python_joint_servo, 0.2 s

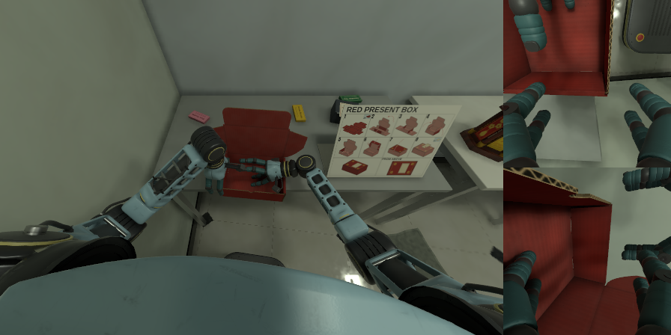R joints 21 10 -34 71 90 -65 -88, 448 68 855, -5 94 -35, -3 35 94, 112, tips 19 -65 131, 19 64 131, -19 65 131, -19 -65 131. L joints 16 27 -34 122 27 -115 44, 391 165 896, 11 7 -99, -99 1 -11, 93, tips 19 55 131, 19 -54 132, -19 -53 132, -19 54 132. Torso joints 746. Base. Head 8 58. Camera 117 9 1432, 53 8 -85, 14 -99 0
right.servo_j([0.369, 0.170, -0.585, 1.233, 1.565, -1.141, -1.528])
right.gripper.move(0.112)
right.move_thumb(0.019, -0.065, 0.131)
right.move_index(0.019, 0.064, 0.131)
right.move_middle(-0.019, 0.065, 0.131)
right.move_ring(-0.019, -0.065, 0.131)
left.servo_j([0.288, 0.476, -0.587, 2.125, 0.479, -2.000, 0.762])
left.gripper.move(0.093)
left.move_thumb(0.019, 0.055, 0.131)
left.move_index(0.019, -0.054, 0.132)
left.move_middle(-0.019, -0.053, 0.132)
left.move_ring(-0.019, 0.054, 0.132)
torso.move(0.746)
base.move(0.000, 0.000, 0.000)
head.move(0.141, 1.010)

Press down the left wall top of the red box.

right.servo_j([0.374, 0.155, -0.581, 1.185, 1.579, -1.150, -1.568])
right.move_thumb(0.018, -0.080, 0.124)
right.move_index(0.019, 0.065, 0.131)
right.move_middle(-0.019, 0.064, 0.131)
right.move_ring(-0.019, -0.079, 0.125)
left.servo_j([0.449, 0.508, -0.641, 1.997, 0.634, -1.992, 0.807])
left.gripper.move(0.087)
left.move_thumb(0.019, 0.051, 0.131)
left.move_index(0.019, -0.052, 0.131)
left.move_middle(-0.019, -0.051, 0.131)
left.move_ring(-0.019, 0.052, 0.131)
torso.move(0.745)
